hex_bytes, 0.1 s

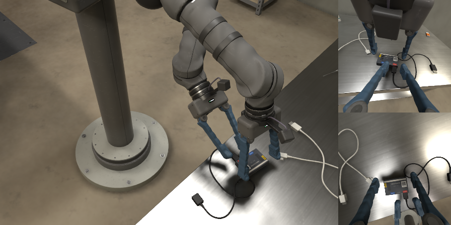R 230 717 438, 16 96 -24, -83 0 -56, 96. L 171 714 481, 48 50 -72, -83 0 -56, 34. Camera 751, 0 76 65, 100 0 0

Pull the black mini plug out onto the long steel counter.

7FE8008088008008008007EF80281C800800800B8F
